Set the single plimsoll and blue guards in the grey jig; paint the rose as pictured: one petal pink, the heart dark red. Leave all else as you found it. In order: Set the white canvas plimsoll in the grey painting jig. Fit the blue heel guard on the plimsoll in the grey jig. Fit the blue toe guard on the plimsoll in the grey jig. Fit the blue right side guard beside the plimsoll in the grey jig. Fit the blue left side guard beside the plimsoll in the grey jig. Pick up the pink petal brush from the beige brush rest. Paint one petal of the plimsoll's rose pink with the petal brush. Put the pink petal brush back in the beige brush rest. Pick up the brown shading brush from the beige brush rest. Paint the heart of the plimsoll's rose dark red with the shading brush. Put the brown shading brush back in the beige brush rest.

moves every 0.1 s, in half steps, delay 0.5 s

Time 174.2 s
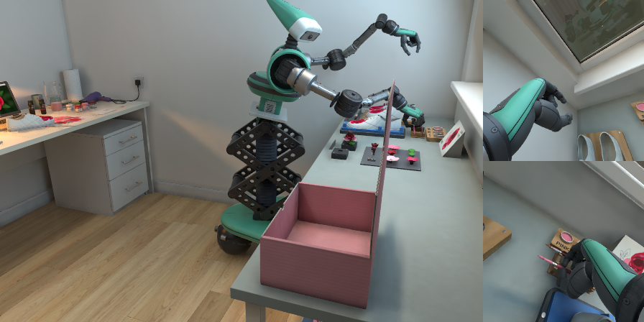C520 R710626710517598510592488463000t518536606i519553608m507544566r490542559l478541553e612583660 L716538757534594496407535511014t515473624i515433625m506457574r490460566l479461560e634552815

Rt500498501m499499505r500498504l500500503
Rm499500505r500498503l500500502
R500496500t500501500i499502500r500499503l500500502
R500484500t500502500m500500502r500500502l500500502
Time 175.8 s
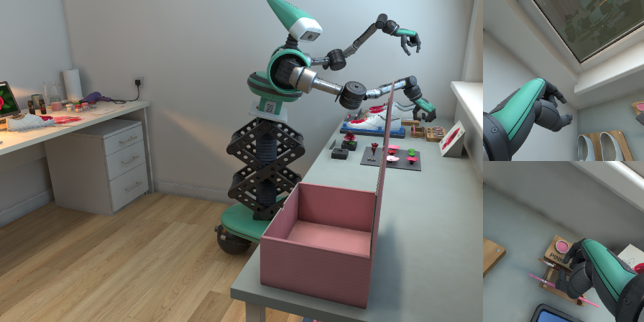C520 R717618707499598522592509463006t517532606i518563608m506543574r490540566l479539559e618575666 L716538757534594496407535511014t515473624i515433625m506457574r490460566l479461560e634552815

R502530494499496498500
R500536494
R501530498
R500518500
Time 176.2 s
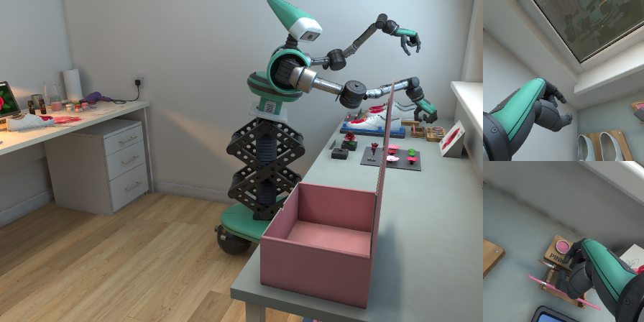C520 R718619707498597523592511463007t517531606i518563608m506543574r490540566l479539559e618575668 L716538757534594496407535511014t515473624i515433625m506457574r490460566l479461560e634552815

hold
hold
Rt500503500i500498500
Rt500505500i500495500
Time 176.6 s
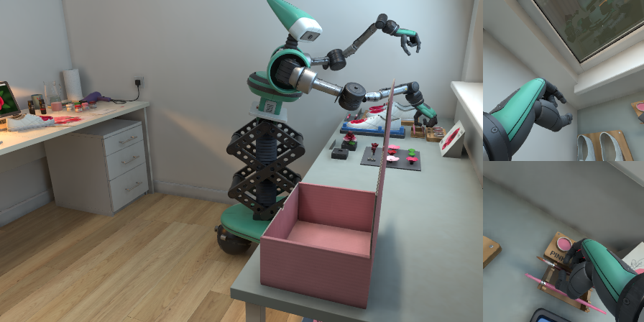C520 R718625706498597523593510464007t517531606i518563608m506543574r490540566l479539559e618577668 L716538757534594496407535511014t515473624i515433625m506457574r490460566l479461560e634552815

hold
Rt500498500i501495500
Ri500495500
Rt500498500i500495500
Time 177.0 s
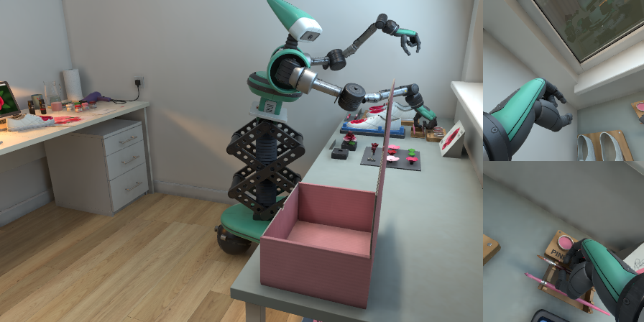C520 R718626706498597523593510464007t517531606i518563608m506543574r490540566l479539559e617578669 L716538757534594496407535511014t515473624i515433625m506457574r490460566l479461560e634552815

Ri500495500
Rt500501500i500499500
Rt501504498i501497498m500500499r500500499l500500499
Rt501507497i501495497m500500497r500500497l501500497
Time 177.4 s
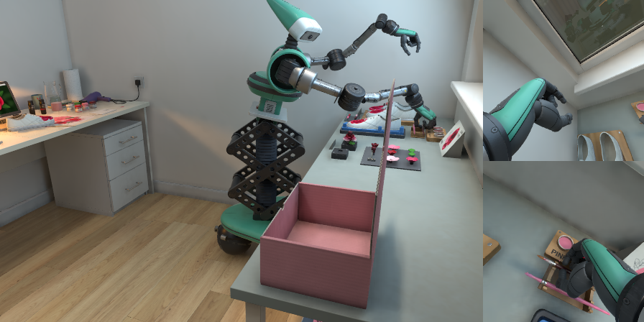C520 R718626706499597523593510464003t517533607i519558608m506543574r490540566l479539559e617578669 L716538757534594496407535511014t515473624i515433625m506457574r490460566l479461560e634552815

Rt501507497
Ri501495497m500500497r500500497
Ri501494497m500500497r500500497l501500497
Rm500500497
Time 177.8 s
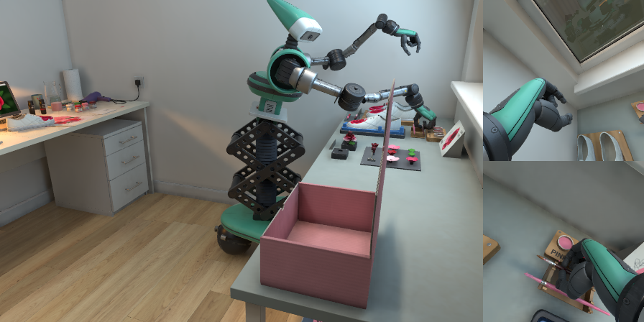C520 R718626706498597523593510464001t517532607i519554608m506543574r490540566l479539559e617578669 L716538757534594496407535511014t515473624i515433625m506457574r490460566l479461560e634552815

Rm500500497r500500497
R500496500m500500497r500500497l500500498
R500482500
R499464496498498499500m500500497r500501498l500501498
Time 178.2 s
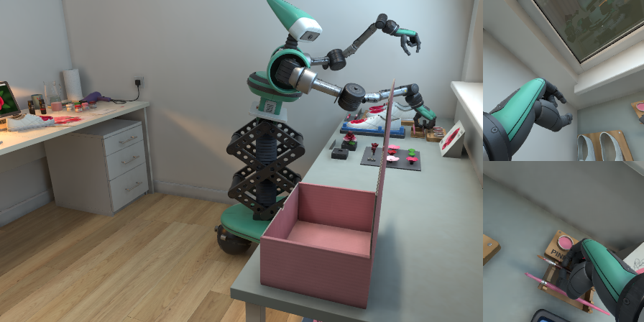C520 R718626706499597523593510464000t518535606i519553608m506543570r490540563l479539557e617578669 L716538757534594496407535511014t515473624i515433625m506457574r490460566l479461560e634552815

R499454473490496499500
R499454450478494498500e502470476
R500460438464492497500m500501498r499501499l500501499e504468478
R502468436452490495500e504472485
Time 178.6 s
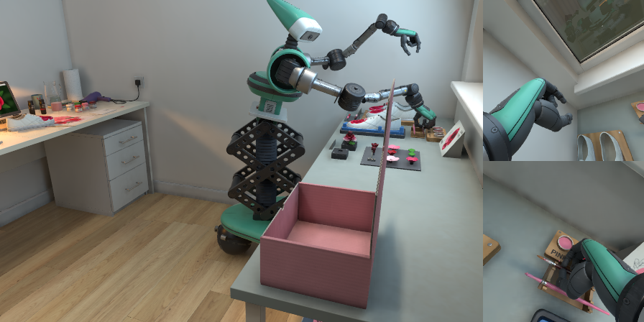C520 R718626706498597523593510464000t518535606i519553608m506544567r490540559l479539553e617578668 L716538757534594496407535511014t515473624i515433625m506457574r490460566l479461560e634552815

R502474445446488494500
R502476455444488492500r500501499l500501499
R502476461445488490500
R500480463445488488500
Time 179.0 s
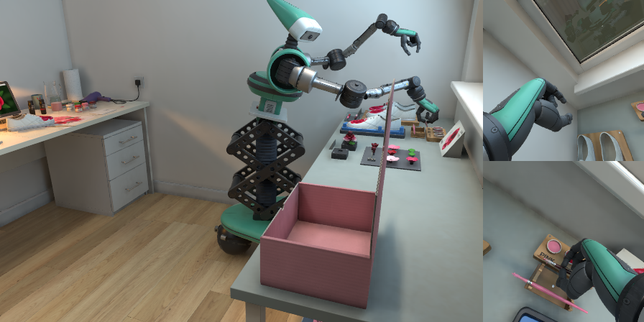C520 R718617698499599512594505467000t518535606i519553608m506544564r491540558l479540552e618574665 L716538757534594496407535511014t515473624i515433625m506457574r490460566l479461560e634552815

R499482465448488486500t500505498m500501500r500502499
R498488462450488485500
R500494454457490484500e489496472
R498500452464492486500
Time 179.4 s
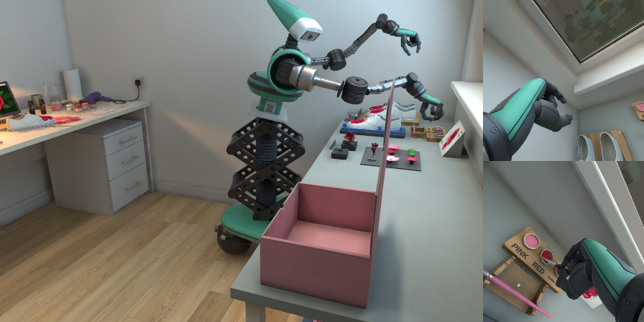C520 R719611686505596473596488476000t518535606i519553608m506544563r490541557l478541551e618569662 L716538757534594496407535511014t515473624i515433625m506457574r490460566l479461560e634552815

R499506458474494489500
R497512470483496493500
R500510484
R500504494
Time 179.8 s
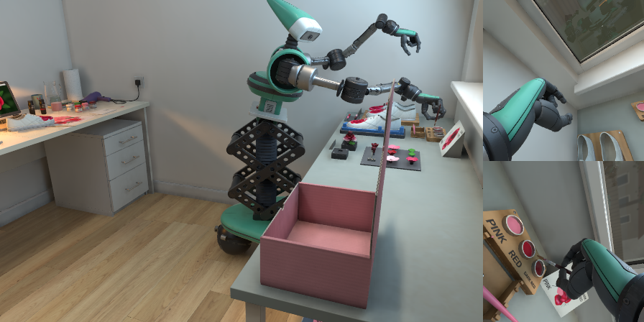C520 R720607676518579441596472492000t518535606i519553608m506545563r490543556l478542551e617568659 L716538757534594496407535511014t515473624i515433625m506457574r490460566l479461560e634552815

R498500499500500500500
hold
R500502500
R499510498
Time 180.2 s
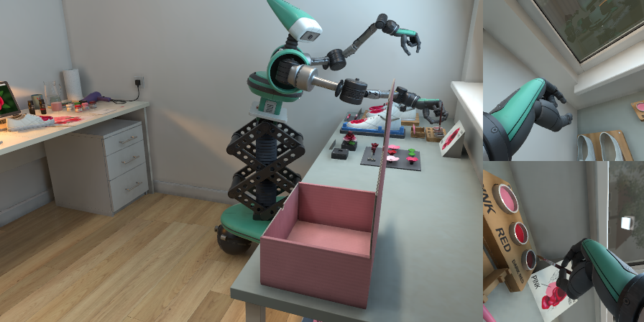C520 R720608668526566429594465501000t518535606i519553608m506545563r490543556l478542551e615569654 L716538757534594496407535511014t515473624i515433625m506457574r490460566l479461560e634552815

R499518498
R497522497
R498524499
R500522500
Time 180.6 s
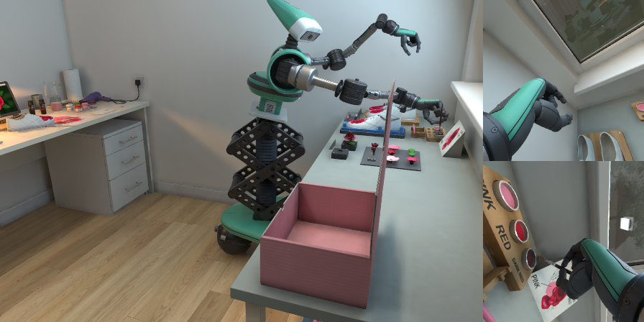C520 R720608668526566429594465502000t518535606i519553608m506545563r490543556l478542551e614569654 L716538757534594496407535511014t515473624i515433625m506457574r490460566l479461560e634552815

R499520502
hold
hold
R500498500
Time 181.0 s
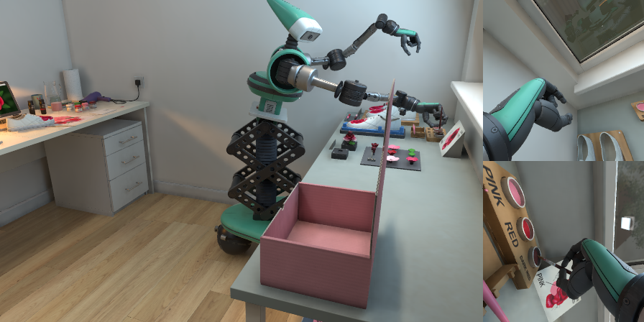C520 R719612667526566429594465501000t518535606i519553608m506545563r490543556l478542551e614571654 L716538757534594496407535511014t515473624i515433625m506457574r490460566l479461560e634552815

hold
hold
hold
hold
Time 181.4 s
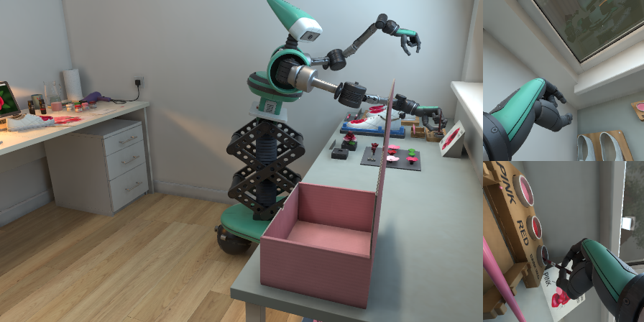C520 R719616667526566429594465502000t518535606i519553608m506545563r490543556l478542551e614573655 L716538757534594496407535511014t515473624i515433625m506457574r490460566l479461560e634552815

R498478499
R496456501
R481438509500498500500i502493495e494472476
R459434522499494502500e489468464
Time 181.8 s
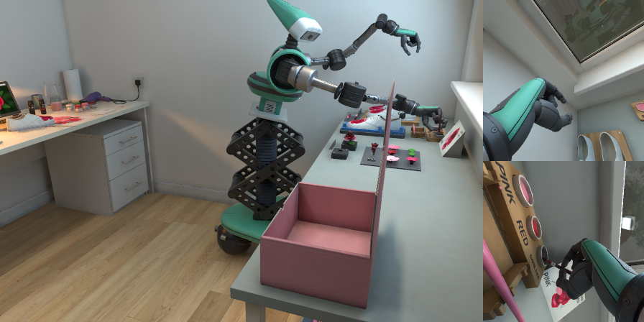C520 R720616667526566429594465502000t518535606i519553608m506545563r490543556l478542551e614573655 L716538757534594496407535511014t515473624i515433625m506457574r490460566l479461560e634552815

R432436538496486507500
R410444551493478513500
R401450561489468518500i499496498
R400456567486460523500e469468454
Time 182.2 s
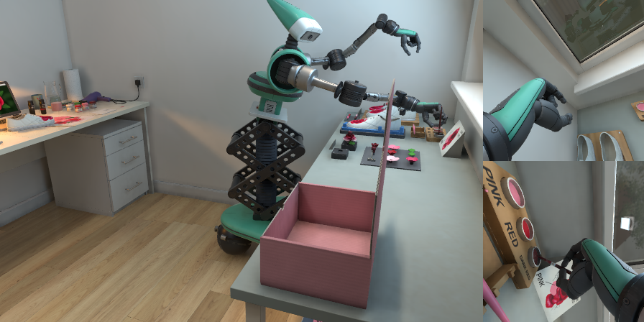C520 R719610668526566429594465502000t518535606i519553608m506545563r490543556l478542551e614571654 L716538757534594496407535511014t515473624i515433625m506457574r490460566l479461560e634552815

R405466568481454526500e473466462
R414476568479450525500e477470471
R415484571477448523500t501507495e483478479
R413488572476448521500e489478489
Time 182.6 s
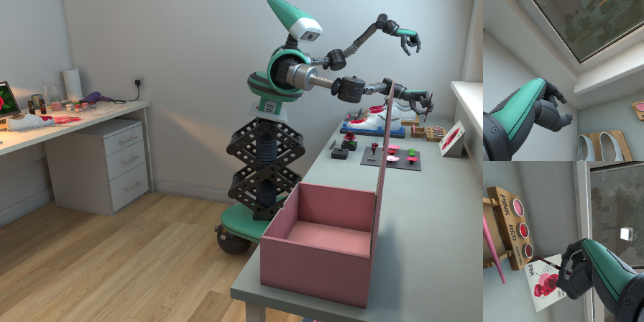C520 R704597676531565431594470515000t517534607i521550606m506545563r490543556l478542551e609565644 L716538757534594496407535511014t515473624i515433625m506457574r490460566l479461560e634552815

R406498574475452518500
R401502577476456514500
R395514576479464511500i500498500
R399524570483472508500e524502525
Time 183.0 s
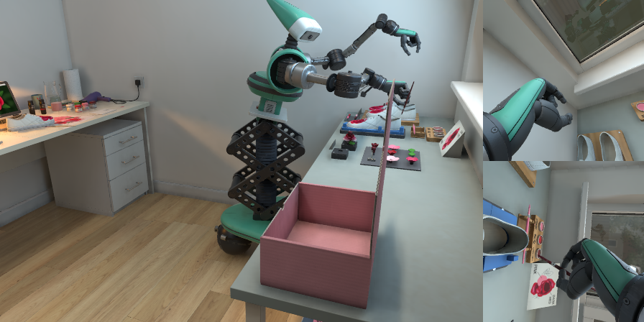C520 R686590691544562435587490549000t517534608i520550606m506545563r490543556l478542551e603559636 L716538757534594496407535511014t515473624i515433625m506457574r490460566l479461560e634552815

R410532557488480505500e526508528
R429534543493486504500e523514529
R452536527e517518521
R474532512
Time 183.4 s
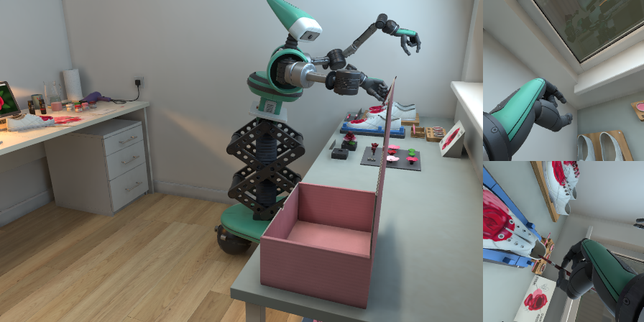C520 R666590706558556441566510575000t517534608i520551606m506545563r490543556l478542551e602556634 L716538757534594496407535511014t515473624i515433625m506457574r490460566l479461560e634552815

R489520501500500500500
hold
R500500500i501494497
hold
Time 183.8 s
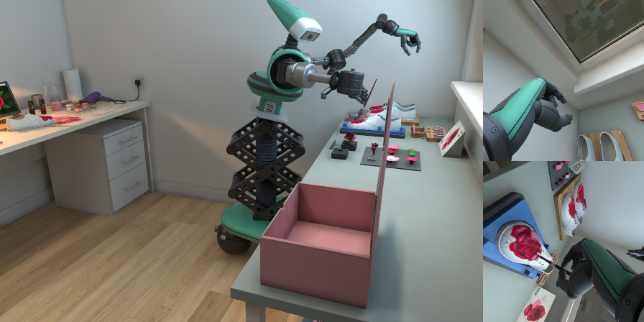C520 R649596718564554445555518582000t517534607i519552607m506545563r490543556l478542551e607558639 L716538757534594496407535511014t515473624i515433625m506457574r490460566l479461560e634552815

hold
hold
R510508494
R520516487498498499500
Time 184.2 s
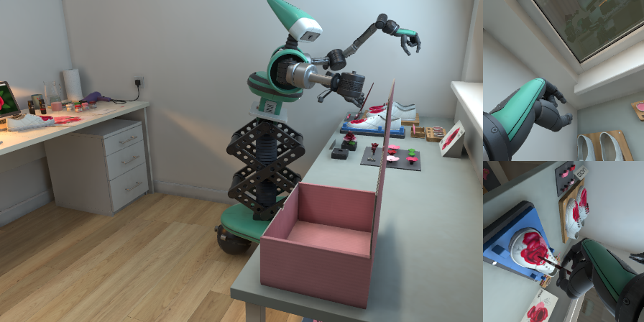C520 R647600718565553445554518582000t517535606i519553609m506545563r490543556l478542551e608560641 L716538757534594496407535511014t515473624i515433625m506457574r490460566l479461560e634552815

R523518483
R519514484
R513510489
R510508492
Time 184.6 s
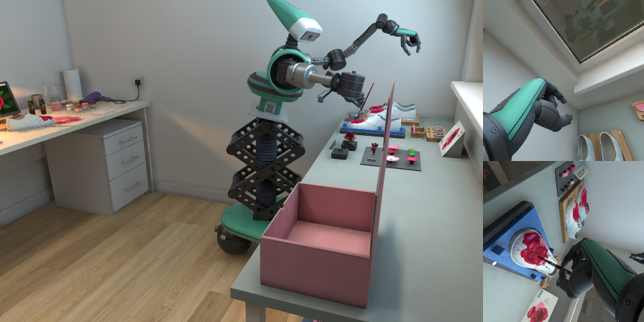C520 R648600718565554446554518582000t517535606i519553609m506545563r490543556l478542551e608560641 L716538757534594496407535511014t515473624i515433625m506457574r490460566l479461560e634552815

R506506500t501505498i501494495
R505504505
R512500503500498500500
R519496497
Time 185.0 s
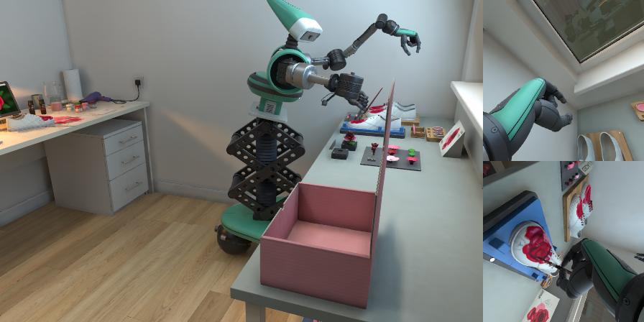C520 R652604715565553445554519582000t517535606i519553609m506545563r490543556l478542551e605561638 L716538757534594496407535511014t515473624i515433625m506457574r490460566l479461560e634552815

R521496491
R519496492500502500500
R511496497
hold
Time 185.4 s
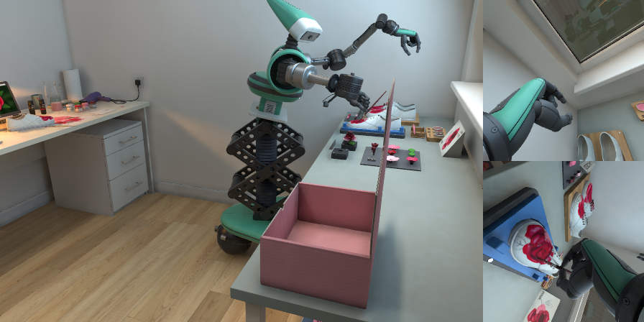C520 R654605715565553446554519582000t517535606i519553608m506545563r490543556l478542551e605562638 L716538757534594496407535511014t515473624i515433625m506457574r490460566l479461560e634552815

R500498500i501496498
hold
hold
R493500504498504501500
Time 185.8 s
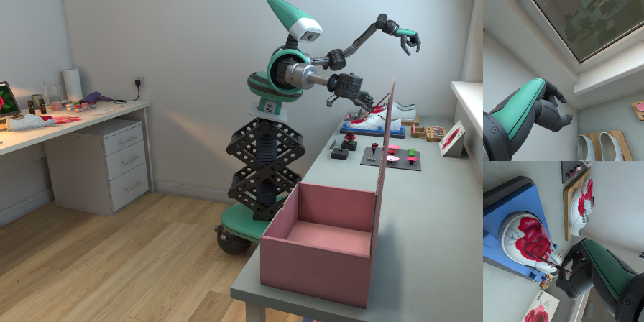C520 R658604714565553445554519582000t518534607i519552607m506545563r490543556l478542551e604561637 L716538757534594496407535511014t515473624i515433625m506457574r490460566l479461560e634552815

R487502509496506501500t500507496i500495499
R485502510
R483502508
R481502508e505498505
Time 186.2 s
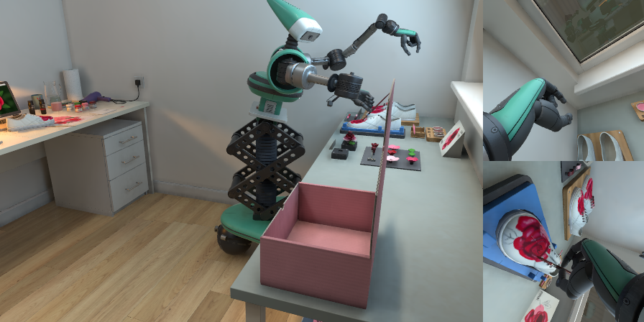C520 R658604714565553445554519582000t518534607i520552607m506545563r490543556l478542551e604561637 L716538757534594496407535511014t515473624i515433625m506457574r490460566l479461560e634552815

R482502506502498501500e501496502
R496498499i501494496
R510498494500500500500
R519496492
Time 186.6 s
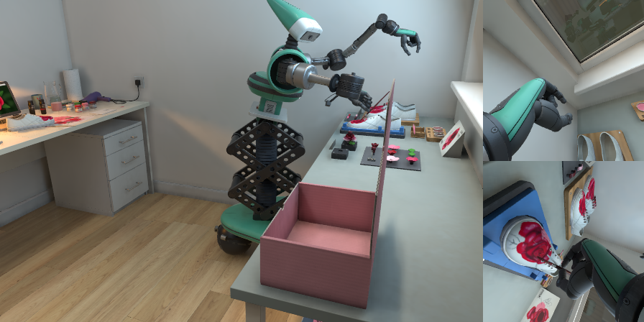C520 R656604715563552443556521580000t517534607i519553608m506545563r490543556l478542551e607562639 L716538757534594496407535511014t515473624i515433625m506457574r490460566l479461560e634552815

R518496494500502500500
R518496494498502501500
R516496496498504501500
R503498505496508501500
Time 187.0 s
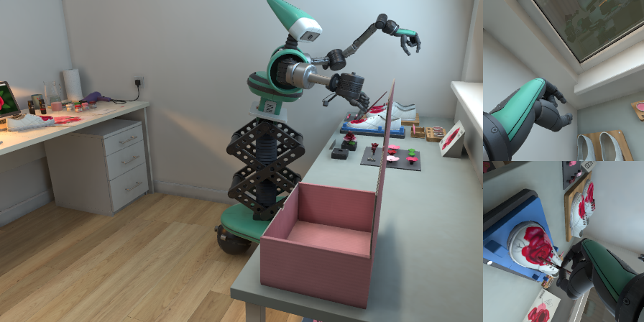C520 R654605716564553444555520581000t517535606i519553609m506545563r490543556l478542551e607561640 L716538757534594496407535511014t515473624i515433625m506457574r490460566l479461560e634552815

R491502512494510500500
R482502512
R481502508
R480502505
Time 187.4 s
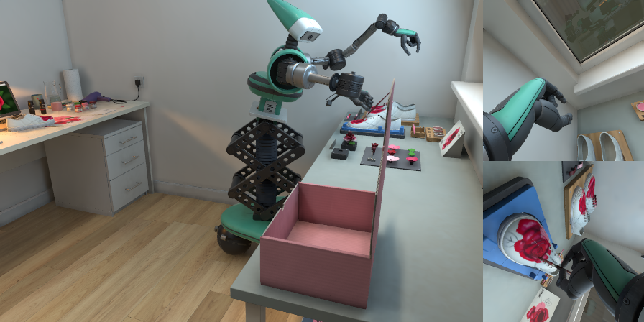C520 R658604714562552442556521580000t517535606i519553609m506545563r490543556l478542551e607561639 L716538757534594496407535511014t515473624i515433625m506457574r490460566l479461560e634552815

R482502506
R498500501
R514498495
R521496491t502506497i502493495
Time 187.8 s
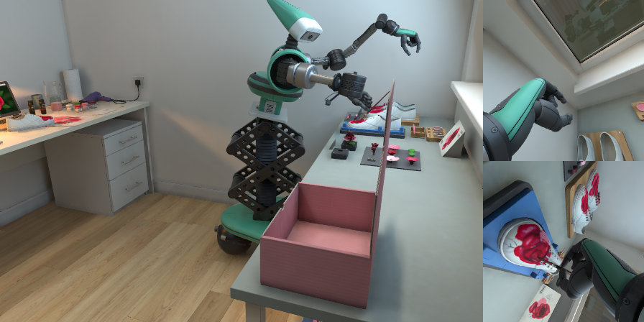C520 R656604716559551438560524576000t517535606i519553609m506545563r490543556l478542551e610561644 L716538757534594496407535511014t515473624i515433625m506457574r490460566l479461560e634552815

R519496492
R518494494
R516494496498502501500
R503500503496506501500e512492516
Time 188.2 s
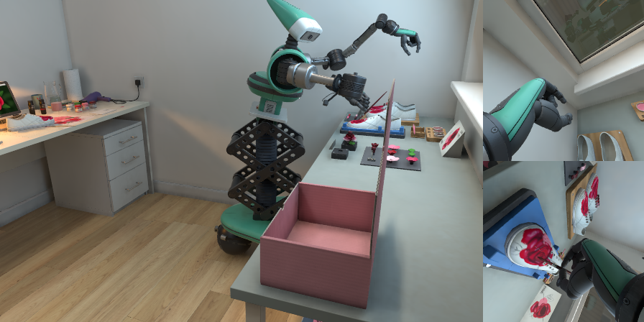C520 R654605717559551438560524576000t517535606i519553609m506545563r490543556l478542551e610562644 L716538757534594496407535511014t515473624i515433625m506457574r490460566l479461560e634552815

R489504511495510503500
R482502512496506501500
R481502508
R482502506
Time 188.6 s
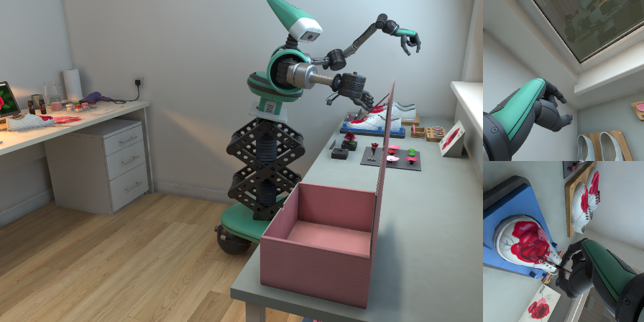C520 R658604715559551437560524576000t519535606i521552608m506545563r490543556l478542551e609561643 L716538757534594496407535511014t515473624i515433625m506457574r490460566l479461560e634552815

R482502506
hold
R496500501
hold
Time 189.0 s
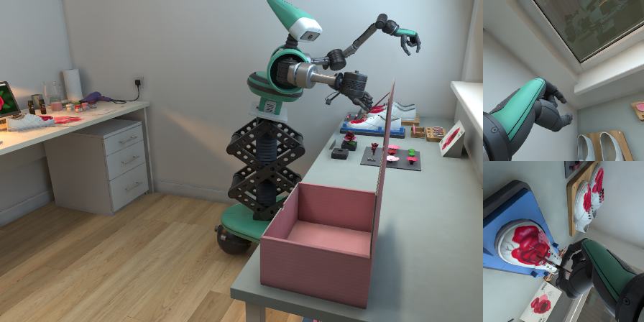C520 R656604717556549433563527573000t519535606i521552608m506545563r490543556l478542551e612561647 L716538757534594496407535511014t515473624i515433625m506457574r490460566l479461560e634552815

hold
R488490513
R481478524502500501500
R500460515504502499500
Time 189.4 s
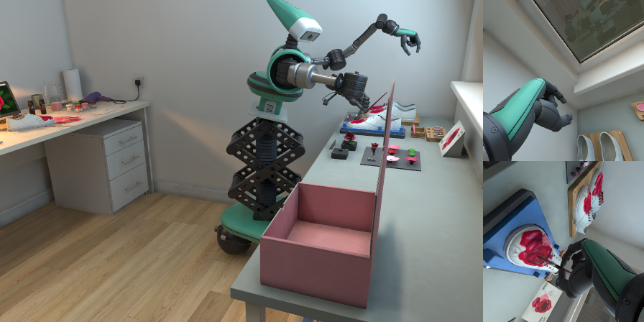C520 R653605717556549433563527573000t519535606i521552608m506545563r490543556l478542551e613562648 L716538757534594496407535511014t515473624i515433625m506457574r490460566l479461560e634552815

R534450488505508497500
R569450458509514496500
R591458437514518495500e472478455
R599470423519524491500e470486457
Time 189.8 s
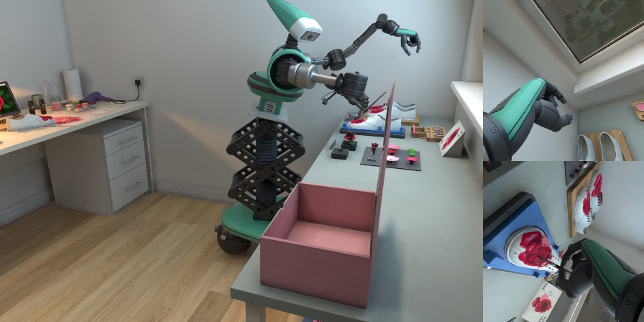C520 R652603719556550433563527573000t519535606i521552608m506545563r490543556l478542551e613562649 L716538757534594496407535511014t515473624i515433625m506457574r490460566l479461560e634552815

R601480417523532485500e474498464
R597492414525540482500e481510476
R593500413529544477500e487516486
R588510416528546472500e493522496
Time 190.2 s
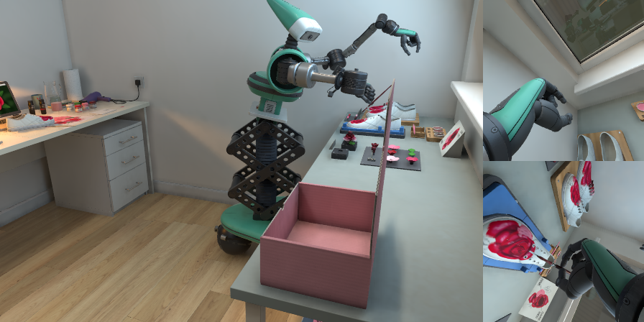C520 R661594715552552432569522569000t519535606i521552608m506545563r490543556l478542551e613559648 L716538757534594496407535511014t515473624i515433625m506457574r490460566l479461560e634552815

R588520418526546472500e502526507
R591528423522544471500e511526520
R595538424518542470500e517530529
R595544432513534474500e521528537
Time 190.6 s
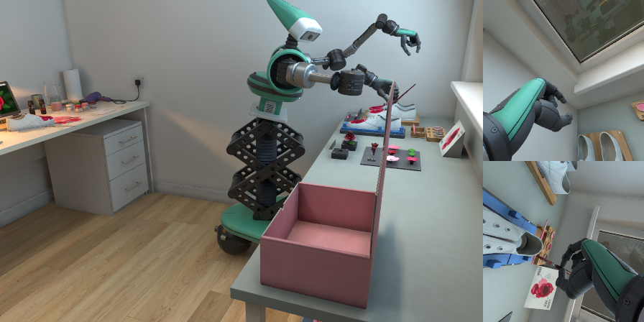C520 R681591697540559430585503552000t519535606i521552608m506545563r490543556l478542551e608558640 L716538757534594496407535511014t515473624i515433625m506457574r490460566l479461560e634552815

R591548439508524479500e524526543
R577548452504516486500
R559544466503508490500
R534540482502502494500
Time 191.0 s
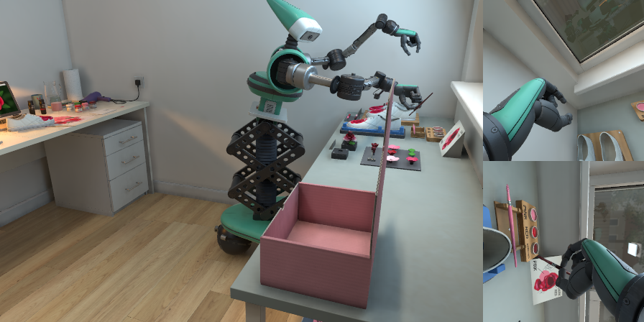C520 R700596680529565430596479520000t519535606i521552608m506545563r490543556l478542551e608562641 L716538757534594496407535511014t515473624i515433625m506457574r490460566l479461560e634552815

R514536493
R504532501
R499530502
R499528502
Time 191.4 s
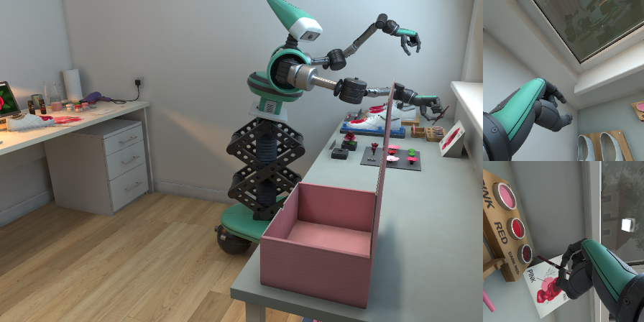C520 R717605667525566429594467502000t519535606i521552608m506545563r490543556l478542551e613568650 L716538757534594496407535511014t515473624i515433625m506457574r490460566l479461560e634552815

R499526502
R499514502
hold
hold
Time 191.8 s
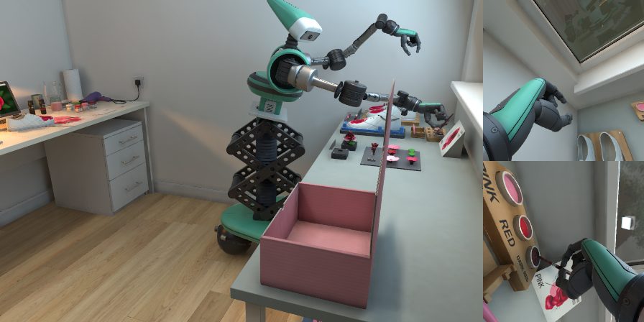C520 R721612666526566429594465501000t519535606i521552608m506545563r490543556l478542551e614571654 L716538757534594496407535511014t515473624i515433625m506457574r490460566l479461560e634552815

hold
hold
hold
hold
